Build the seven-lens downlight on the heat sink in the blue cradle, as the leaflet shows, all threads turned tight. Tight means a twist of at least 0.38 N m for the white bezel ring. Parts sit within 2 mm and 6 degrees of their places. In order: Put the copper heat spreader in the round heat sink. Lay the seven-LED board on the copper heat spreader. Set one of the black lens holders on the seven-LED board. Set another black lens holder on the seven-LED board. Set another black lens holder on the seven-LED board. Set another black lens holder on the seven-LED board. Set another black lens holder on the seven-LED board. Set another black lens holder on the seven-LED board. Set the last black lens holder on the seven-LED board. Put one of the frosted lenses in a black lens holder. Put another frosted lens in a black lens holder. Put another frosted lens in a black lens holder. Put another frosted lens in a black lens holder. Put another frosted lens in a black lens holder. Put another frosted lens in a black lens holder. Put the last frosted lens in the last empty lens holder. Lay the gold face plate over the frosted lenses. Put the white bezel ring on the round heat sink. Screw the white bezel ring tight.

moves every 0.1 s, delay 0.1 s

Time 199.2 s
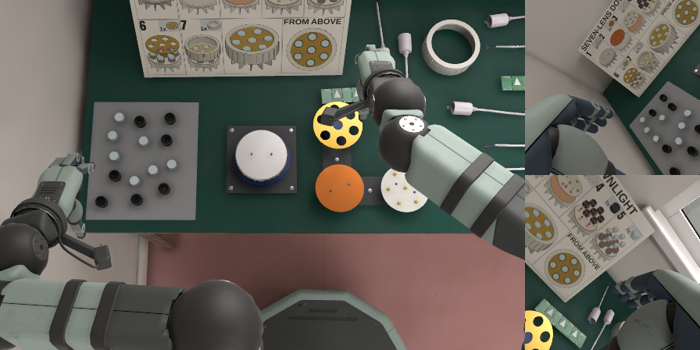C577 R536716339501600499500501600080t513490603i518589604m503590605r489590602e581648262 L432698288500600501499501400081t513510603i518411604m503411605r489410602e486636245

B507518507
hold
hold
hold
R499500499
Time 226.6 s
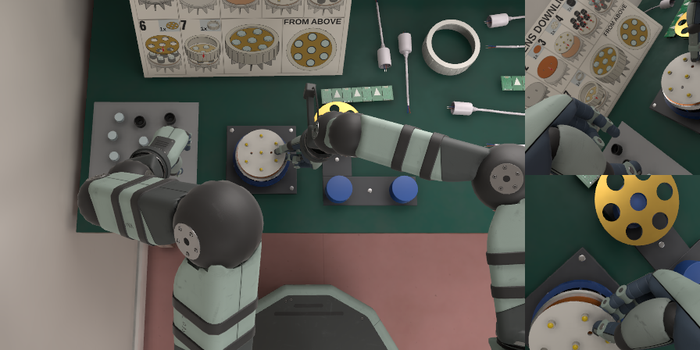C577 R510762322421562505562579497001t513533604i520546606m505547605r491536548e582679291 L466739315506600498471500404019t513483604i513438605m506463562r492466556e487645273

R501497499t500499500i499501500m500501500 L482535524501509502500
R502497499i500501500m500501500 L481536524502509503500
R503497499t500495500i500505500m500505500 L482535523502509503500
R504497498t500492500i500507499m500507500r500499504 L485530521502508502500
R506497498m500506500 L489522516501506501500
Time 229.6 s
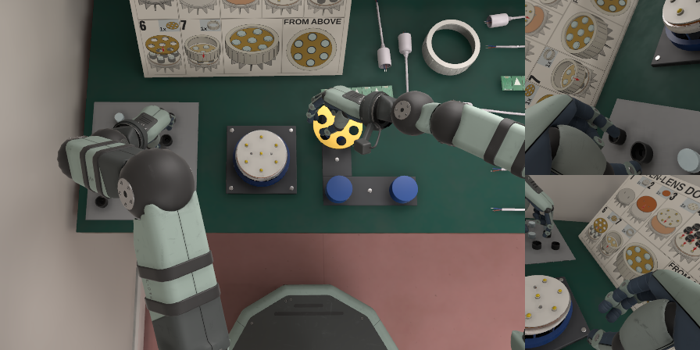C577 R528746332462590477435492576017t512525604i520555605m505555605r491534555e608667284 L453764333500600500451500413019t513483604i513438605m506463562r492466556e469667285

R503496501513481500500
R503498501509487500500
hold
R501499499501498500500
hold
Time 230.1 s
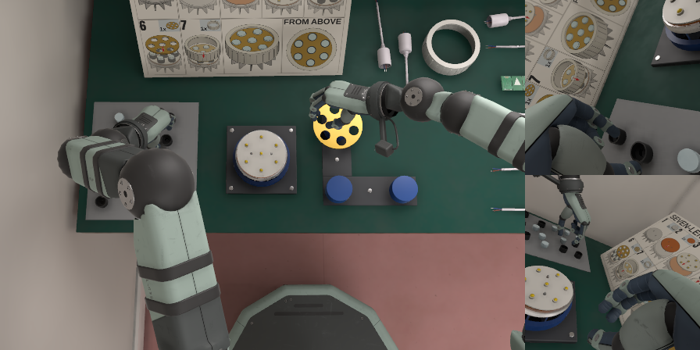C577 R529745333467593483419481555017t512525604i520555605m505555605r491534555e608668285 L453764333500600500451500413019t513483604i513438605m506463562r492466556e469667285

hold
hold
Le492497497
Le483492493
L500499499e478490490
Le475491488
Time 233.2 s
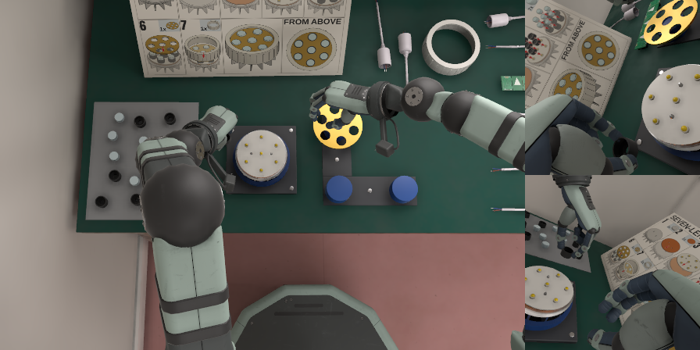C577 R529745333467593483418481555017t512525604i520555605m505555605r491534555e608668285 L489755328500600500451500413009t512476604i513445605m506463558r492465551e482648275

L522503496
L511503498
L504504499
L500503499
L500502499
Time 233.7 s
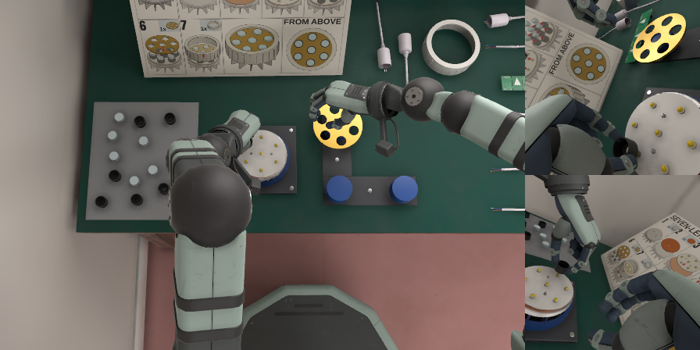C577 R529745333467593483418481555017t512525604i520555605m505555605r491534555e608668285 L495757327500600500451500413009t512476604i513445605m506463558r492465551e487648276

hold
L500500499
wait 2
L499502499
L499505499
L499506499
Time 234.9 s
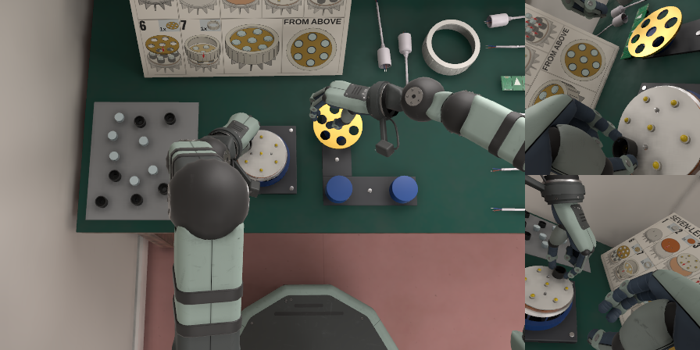C577 R529745333467593483418481555017t512525604i520555605m505555605r491534555e608668285 L494760327500600500451500413009t512476604i513445605m506463558r492465551e486651278

hold
hold
Li500503499
Lt500499500i500501500
Lt500501500i500499500
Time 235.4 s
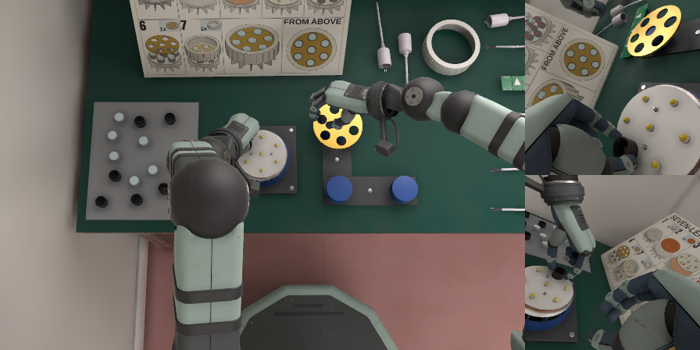C577 R529745333467593483418481555017t512525604i520555605m505555605r491534555e608668285 L494761327500600500451500413010t512476604i513444605m506463558r492465551e486651278

hold
Lt500501500i500499500
Lt500501500i500499500
Lt500503500i500497500
L500497499t500503500m500500501
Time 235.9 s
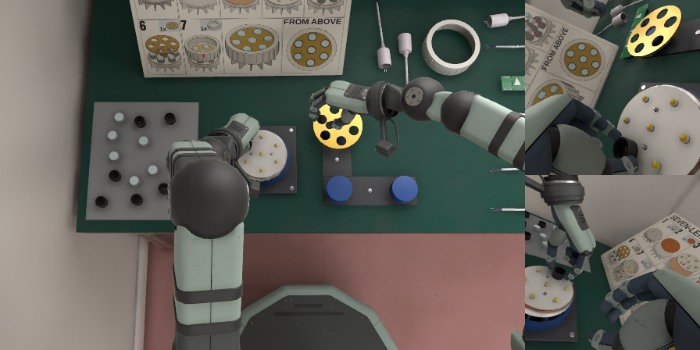C577 R529745333467593483418481555017t512525604i520555605m505555605r491534555e608668285 L494761327500600500451500413012t512478604i513443605m506463557r492465551e486651278

L500489499t500503500m500500502r500501502
L497481497m500500503r500501503
L483482490t501503500i500498500m500500503r500501503
L467489483r500500502
L456499478500501500500m499500502
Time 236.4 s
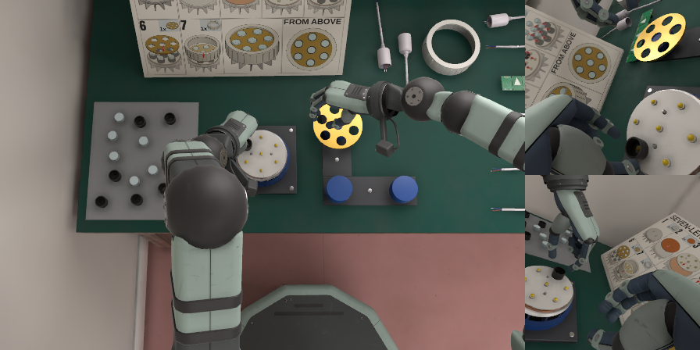C577 R529745333467593483418481555017t512525604i520555605m505555605r491534555e608668285 L490754325500600500451500413018t512482604i513439605m506463561r492466554e481646274

L451508476t500501500r500500501
L451514476m500500501
L452516476
L455516477
L460515479
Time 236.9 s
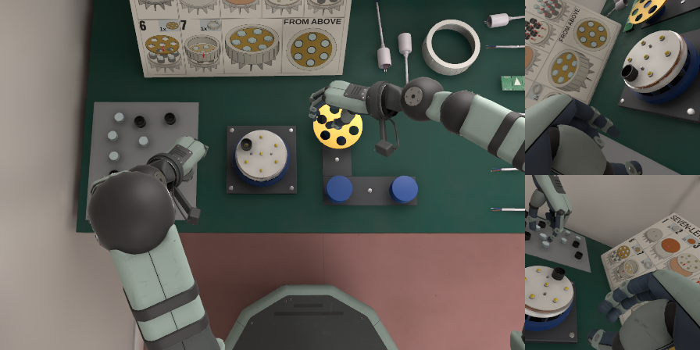C577 R529745333467593483418481555017t512525604i520555605m505555605r491534555e608668285 L465760313500600500451500413020t513483604i513438605m505463562r492466555e460650273

L469512483
L479508488
L490503494
hold
L501499499
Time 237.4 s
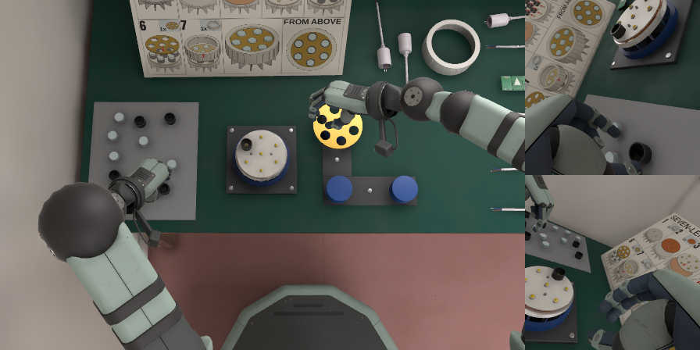C577 R529745333467593483418481555017t512525604i520555605m505555605r491534555e608668285 L453764307500600500450500413020t513483604i513438605m505463562r492466555e451654272

L501499499
hold
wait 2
L502499500
hold
L501499499
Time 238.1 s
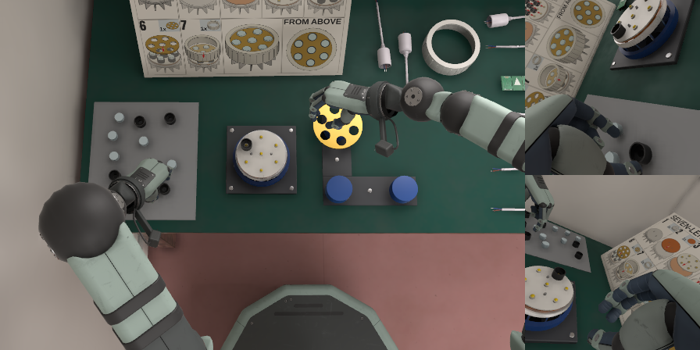C577 R529745333467593483418481555017t512525604i520555605m505555605r491534555e608668285 L453764307500600500451500413020t513483604i513438605m505463562r492466555e451654272

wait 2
L501507500
L500515500t500498500i500501500
L500519500t500495500i500505500
L500516500500499500500t500492500i500508500
L501509500t500490500i501510500
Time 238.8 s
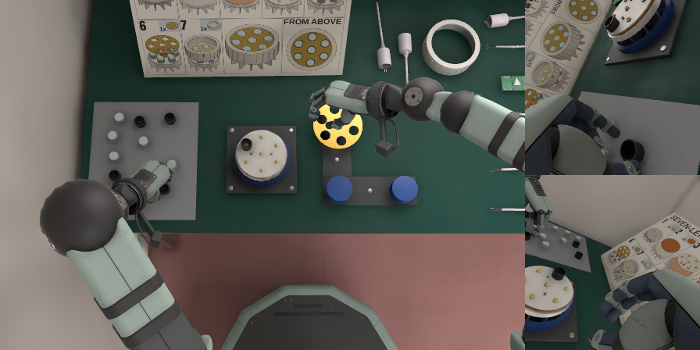C577 R529745333467593483418481555017t512525604i520555605m505555605r491534555e608668285 L453771308500600500451500413015t513480604i513441605m505463562r492466555e449660275

Lt500498500i500503500
Lt500497499i500503499m500500498r500500498
Lt500495499i500505499m500500497
L500500499t501493499r500500497
L500498499m500500497
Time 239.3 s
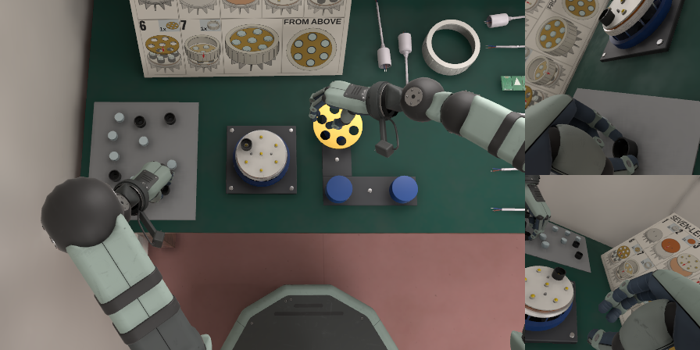C577 R529745333467593483418481555017t512525604i520555605m505555605r491534555e608668285 L453772308500600500451500413010t513476605i513445606m506463560r492466553e449661275

L501489499i501505499r500499498
L504479500t500495499
L518474503
L534474505
L546477508
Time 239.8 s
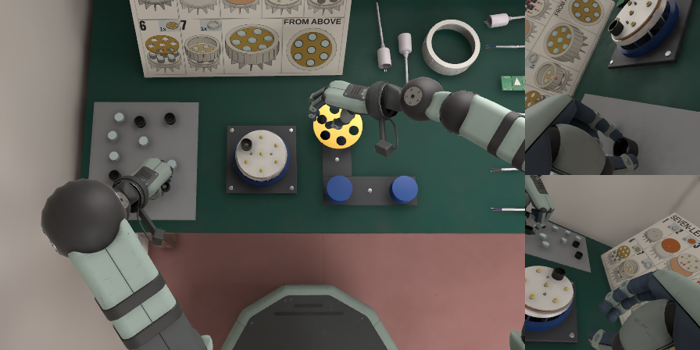C577 R529745333467593483418481555017t512525604i520555605m505555605r491534555e608668285 L457764309500600500451500413009t513476605i513445606m506463558r492465551e456652273

L551480509
L553482509
L554484509
L554490509
L554496509
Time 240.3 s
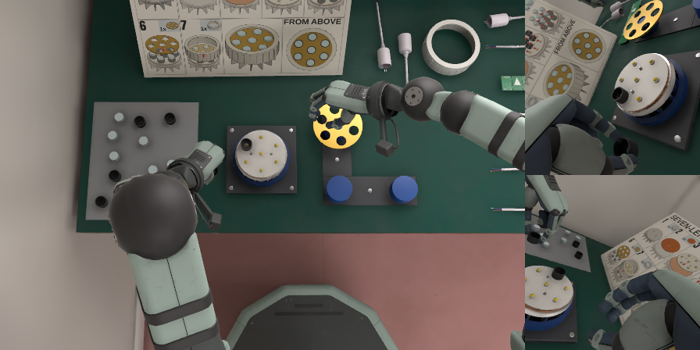C577 R529745333467593483418481555017t512525604i520555605m505555605r491534555e608668285 L484755314500600500451500413009t513476605i513445606m506463558r492465551e480643272

L552500509
L547502509
L536502506e517504500
L524502503
L512503501501500499500
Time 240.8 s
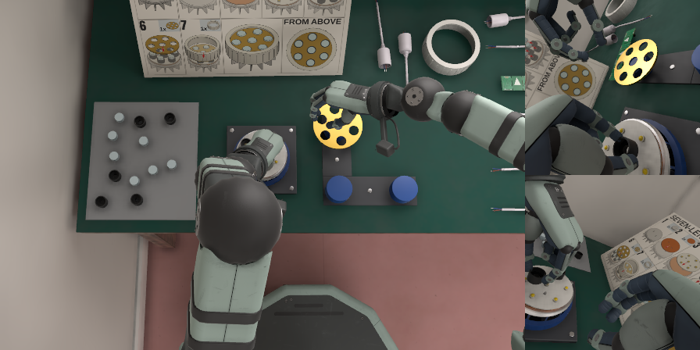C577 R529745333467593483418481555017t512525604i520555605m505555605r491534555e608668285 L508756318499600500451499413009t513476605i513445606m506463558r492465551e495644271

L504506500
L500505500
L499503500
hold
hold
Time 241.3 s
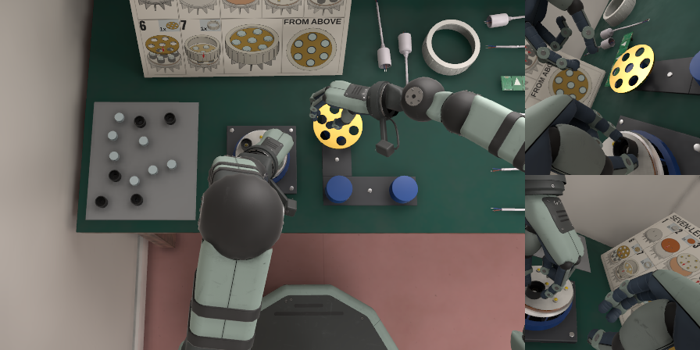C577 R529745333467593483418481555017t512525604i520555605m505555605r491534555e608668285 L510758319500600500451500413009t513476605i513445606m506463558r492465551e495646272

hold
hold
hold
L499500499
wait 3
L499501499
L498504499
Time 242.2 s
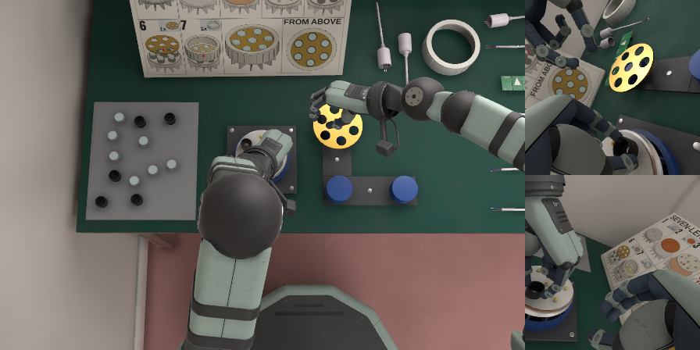C577 R529745333467593483418481555017t512525604i520555605m505555605r491534555e608668285 L509758318500600500451500413009t513476605i513445606m506463558r492465551e495646273

L498505499
L499504499
L500503499
L500502499
hold
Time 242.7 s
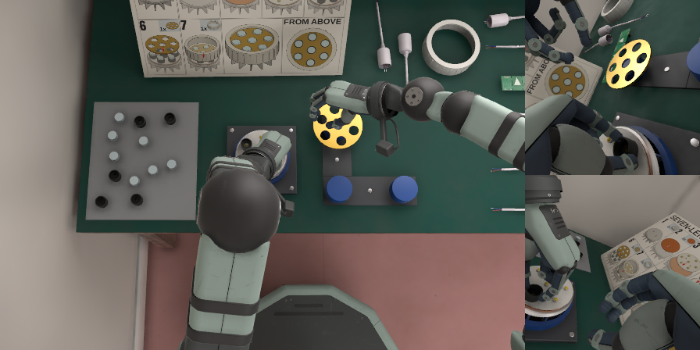C577 R529745333467593483418481555017t512525604i520555605m505555605r491534555e608668285 L509761318500600500451500413009t513476605i513445606m506463558r492465551e494648274

hold
hold
Lt500498499i500503499
Lt500501500i500501500
Li500499500
Li500499500
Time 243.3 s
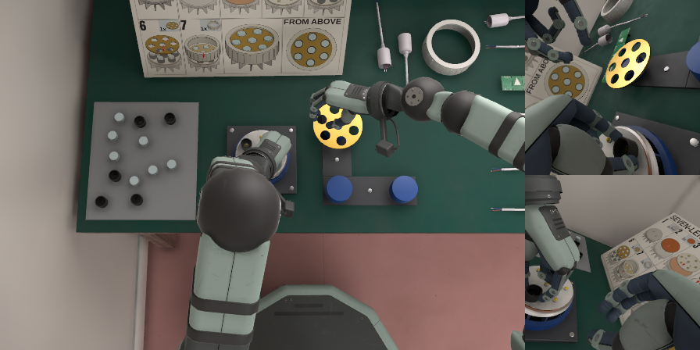C577 R529745333467593483418481555017t512525604i520555605m505555605r491534555e608668285 L509761318500600500451500413011t513477605i513444606m506463558r492465551e494648274

Lt500501500i500499500
Li500498500
Lt500505500i500495500
L500498499m500500502r500501502
L500491499t500503500i500498500m500501503r500501503
L498483500t500499500i500502500m500500504r500500503
L487482505t500501499i500499499r500500502
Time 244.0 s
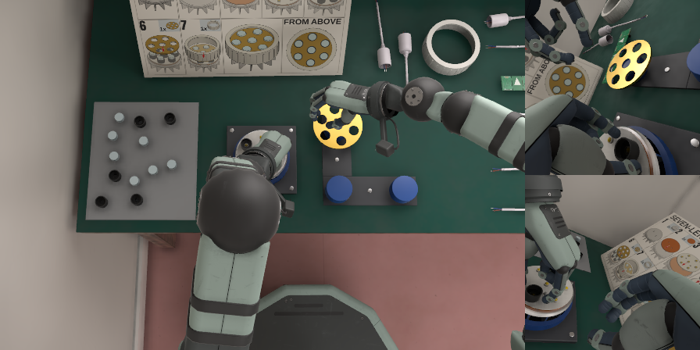C577 R529745333467593483418481555017t512525604i520555605m505555605r491534555e608668285 L509759319500600500451500413018t513482605i513439606m506464560r492466553e494646272

L475486511
L463493517t500502500r500500501
L456499520
L454502521
L455504520
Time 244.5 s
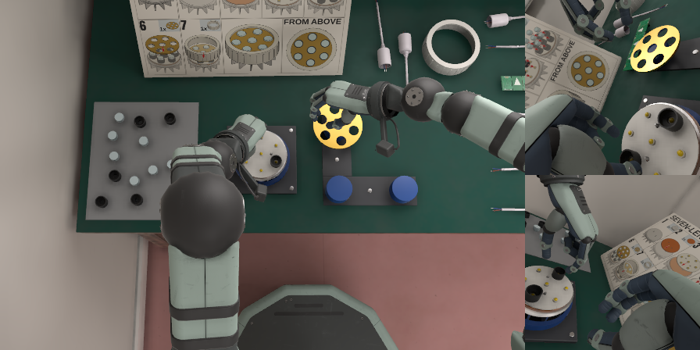C577 R529745333467593483418481555017t512525604i520555605m505555605r491534555e608668285 L493754327500600500451500413020t513483605i513438605m506463562r492466555e480646274

L455507520
L456511520
L456514520
L457515519500500501500
L461514517
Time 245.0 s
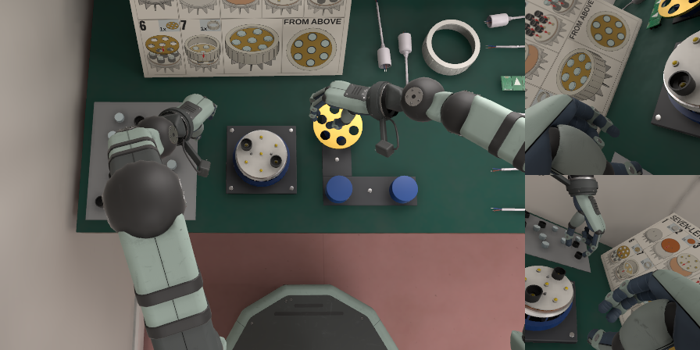C577 R529745333467593483418481555017t512525604i520555605m505555605r491534555e608668285 L469759338500600500451500413020t513483605i513438605m506463562r492466555e464658279

L466512515
L474509511
L483505508
L492502504
hold
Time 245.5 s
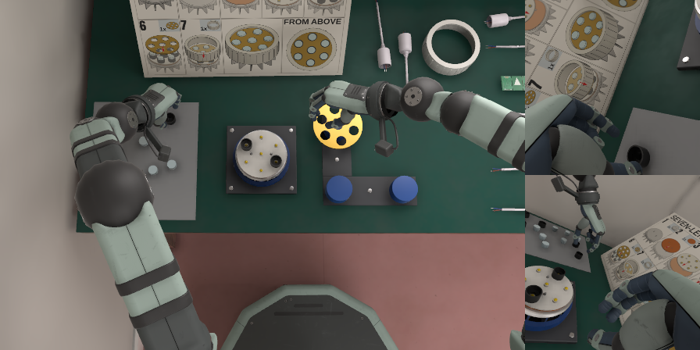C577 R529745333467593483418481555017t512525604i520555605m505555605r491534555e608668285 L455765345500600500451500413020t513483605i513438605m506463562r492466555e456667281

hold
hold
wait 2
L502498499
hold
hold
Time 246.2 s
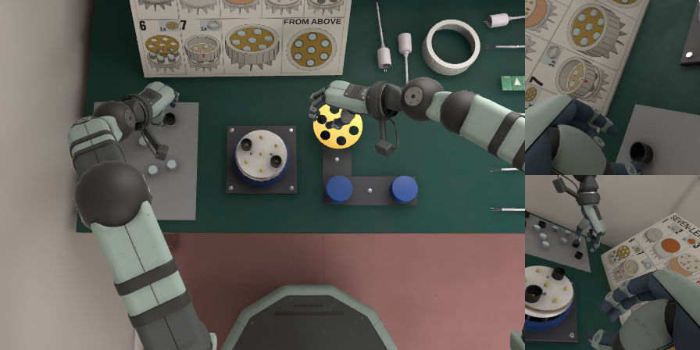C577 R529745333467593483418481555017t512525604i520555605m505555605r491534555e608668285 L455765345500600500451500413020t513483605i513438605m506463562r492466555e456666281

hold
L501508499
L500515499t500497500i500501500
L500518499t500494500i500504500
L500515499500501500500t500491500i500507501
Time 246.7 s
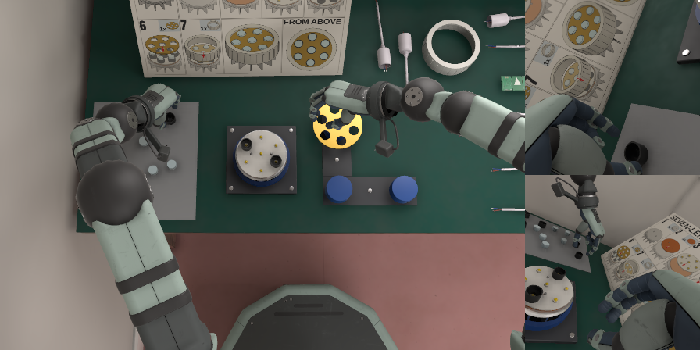C577 R529745333467593483418481555017t512525604i520555605m505555605r491534555e608668285 L455769345500600500451500413018t513482605i513439605m506463562r492466555e456670283

L501509498t500495500i500510501
Lt500495500i500506500
L501499499t500498499
Lt501494498i501505498m500500499r500500499
Lm500500497r500500497
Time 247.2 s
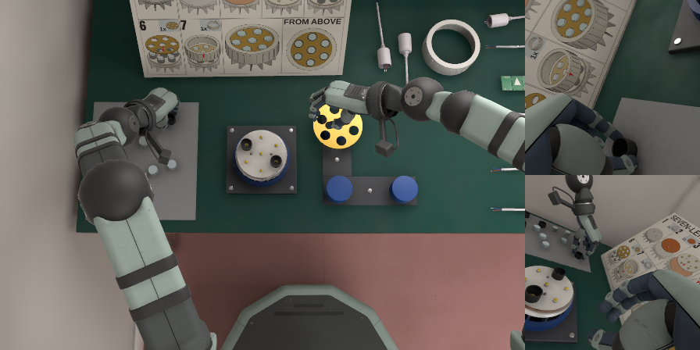C577 R529745333467593483418481555017t512525604i520555605m505555605r491534555e608668285 L455772345500600500450500413010t513476605i512445606m506463562r492466555e455673283

L500498499t500493499i501506499
L501490499t500494499m500500497r500500498
L503482498
L514476495500498500500
L525475491500497500500i501507498m500500499r500499499
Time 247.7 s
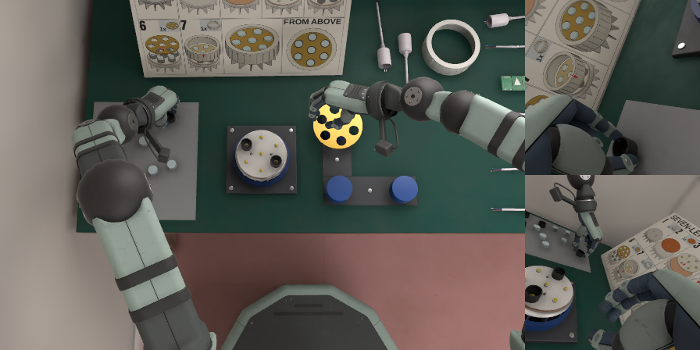C577 R529745333467593483418481555017t512525604i520555605m505555605r491534555e608668285 L456768345500600500450500413009t513475605i513445606m506463558r492466552e457667282

L537477489500496500500
L544481487500495500500
L546483486500495500500
L546484486500495500500
L547487486500495500500
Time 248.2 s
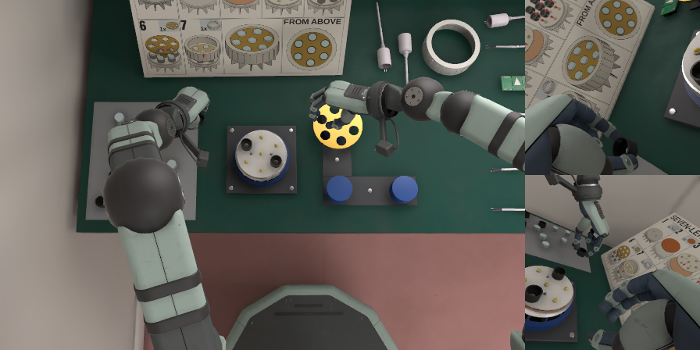C577 R529745333467593483418481555017t512525604i520555605m505555605r491534555e608668285 L476757339500600500458500409009t513476605i513445606m506463558r492465551e473652278

L547492486500495500500
L544498486500496500500
L538501488500497500500
L529502491500498500500
L520502494
